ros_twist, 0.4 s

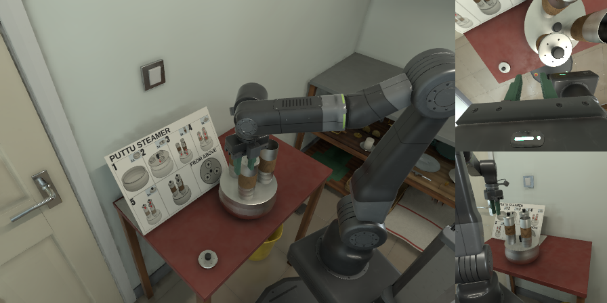R 320 232 295, 0 0 -100, 0 -100 0, 34. Base. Camera -190 590 916, 64 -38 -67, -47 -88 4

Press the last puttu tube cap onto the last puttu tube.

twist: {linear: {x: -0.076, y: 0.140, z: -0.180}, angular: {x: 0.00, y: 0.00, z: 0.00}}
gripper: {position: 0.034}
cmd_vel: {linear: {x: 0.000, y: 0.000}, angular: {z: 0.000}}
